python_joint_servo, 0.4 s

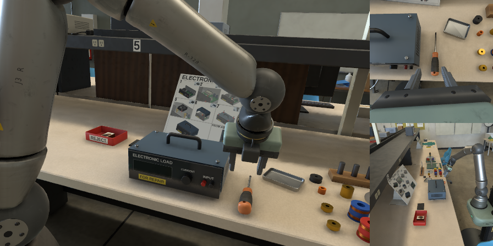R joints 38 9 -25 114 38 52 -90, 344 -356 125, 47 3 -88, 9 -100 1, 52. Torso joints 442. Base. Camera -194 -362 388, 91 28 -30, 31 -95 6
arm.servo_j([0.666, 0.152, -0.441, 1.998, 0.666, 0.914, -1.575])
arm.gripper.move(0.052)
torso.move(0.442)
base.move(0.000, 0.000, 0.000)

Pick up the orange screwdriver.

arm.servo_j([0.700, 0.166, -0.447, 2.049, 0.781, 0.841, -1.622])
